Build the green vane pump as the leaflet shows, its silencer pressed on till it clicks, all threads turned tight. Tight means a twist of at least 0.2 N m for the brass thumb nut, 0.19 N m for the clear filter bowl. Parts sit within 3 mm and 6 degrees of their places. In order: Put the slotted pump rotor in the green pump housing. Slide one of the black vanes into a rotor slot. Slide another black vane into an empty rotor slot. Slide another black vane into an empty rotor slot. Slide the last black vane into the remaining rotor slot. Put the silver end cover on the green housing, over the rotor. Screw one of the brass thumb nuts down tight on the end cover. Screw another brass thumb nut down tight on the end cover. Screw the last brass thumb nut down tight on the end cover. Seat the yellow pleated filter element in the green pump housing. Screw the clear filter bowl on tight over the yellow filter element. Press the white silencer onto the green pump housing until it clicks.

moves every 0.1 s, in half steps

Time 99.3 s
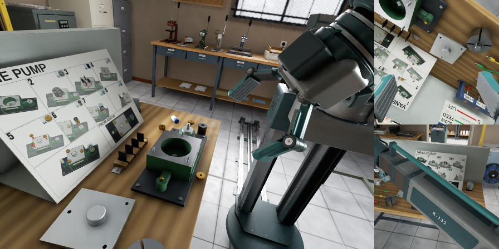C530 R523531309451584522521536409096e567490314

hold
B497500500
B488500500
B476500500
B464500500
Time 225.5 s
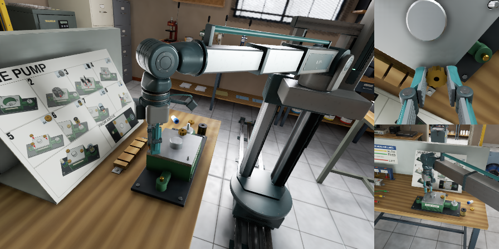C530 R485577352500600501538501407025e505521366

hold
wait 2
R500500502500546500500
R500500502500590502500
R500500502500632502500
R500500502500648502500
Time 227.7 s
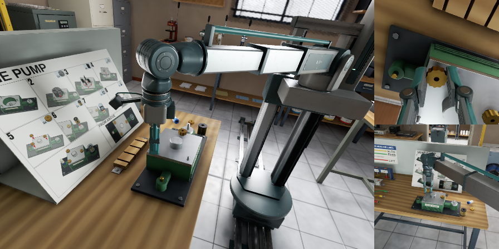C530 R486578352501600500500500600024e505521366

R496500499502654502500
R496500501502656502500
R496500501502656502500
R496500501502656502500
R496500501502656502500
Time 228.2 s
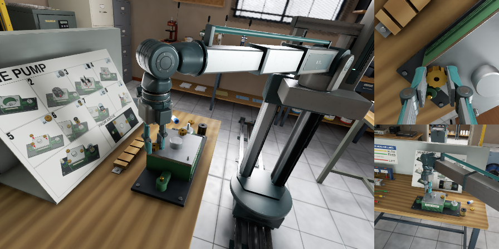C530 R485578352500600500585500552024e506521366

R496500501502656502500
R495500503502656502500
R497500504502656502500
R497500504502648502500
R497500504502618502500
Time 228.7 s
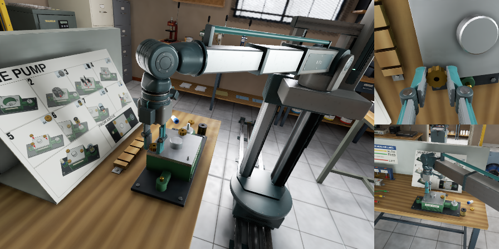C530 R485578352500600500589500455024e505521366

R497500504502580502511
hold
hold
R500500502
hold
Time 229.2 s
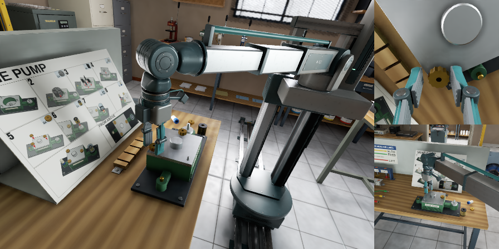C530 R485578352500600500575501434036e505521366

hold
R500500500500494500500
R500500500500456500500
R500500500500410500500
R500500500500372498500
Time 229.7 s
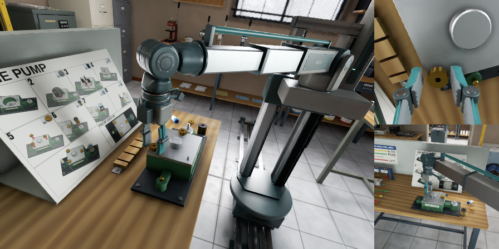C530 R485578352499600500589501455036e506521366

R500500500500354498500
R500500500500348498500
R500500500500346498500
R500500500500346500500
R500500500500344500500
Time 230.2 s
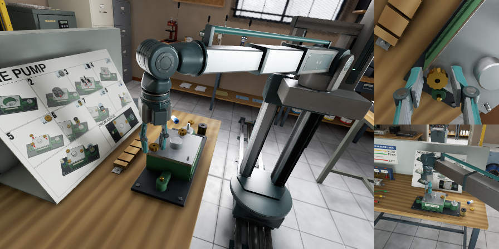C530 R485578352500600500586500551036e505521366

R500500500500344500500
R500500500500344498500
R500500500500346498500
R500498500500346498500
R500498500500344498500
